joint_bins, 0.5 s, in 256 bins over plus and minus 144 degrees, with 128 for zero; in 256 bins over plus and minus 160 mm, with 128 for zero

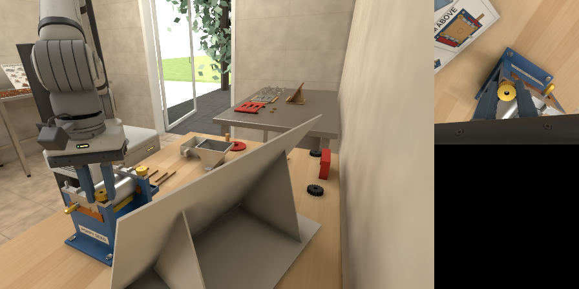R joints 40 22 106 0 51 13, 441 -325 999, 0 0 -100, -80 -60 0, 23. Torso joints 498. Base. Camera 786 -554 1245, -39 83 -39, 91 41 -2

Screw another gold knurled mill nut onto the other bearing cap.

128 128 128 128 128 185 1 128 128 128 128
